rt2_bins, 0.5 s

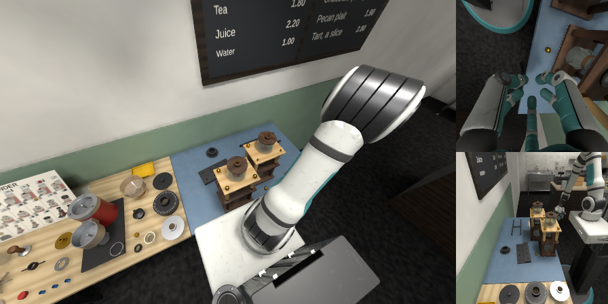R 207 -306 206, 19 -5 -98, 73 -66 17, 32, tips 0 -24 147, 23 -8 147, 14 19 146, -14 20 146, -23 -7 146. Base. Head -25 52. Camera 8 153 972, 56 -26 -79, -42 -91 0

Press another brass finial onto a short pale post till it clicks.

0 162 144 85 143 120 76 203 128 128 128 128 128 128 128 128 128 128 128 128 128 128 128 128 128 128 128 128
